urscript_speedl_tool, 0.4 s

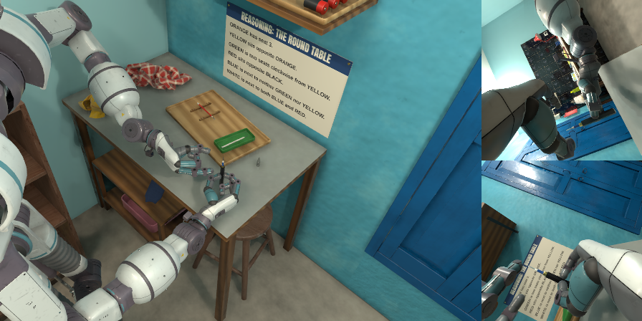R 20 1005 897, -6 -25 97, 100 -2 6, 0, tips 24 43 134, 27 68 136, 8 56 79. L -38 924 884, 99 9 14, -15 9 99, 51, tips 24 -11 152, 22 -111 155, 9 -54 93. Base. Camera 1110, 6 72 69, 100 -8 0

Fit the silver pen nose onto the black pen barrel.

speedl(in_tool([0.000, 0.000, 0.000, 0.00, 0.00, 0.00]), a=5) # right
rq_move(255) # right
set_thumb([0.000, 0.000, 0.000]) # right
set_index([0.000, 0.000, 0.000]) # right
set_middle([0.000, 0.000, 0.000]) # right
speedl(in_tool([0.000, 0.000, 0.000, 0.00, 0.00, 0.00]), a=5) # left
rq_move(75) # left
set_thumb([-0.008, 0.021, -0.004]) # left
set_index([-0.001, -0.019, -0.003]) # left
set_middle([0.000, 0.000, 0.000]) # left
set_base([0.000, 0.000, 0.000])
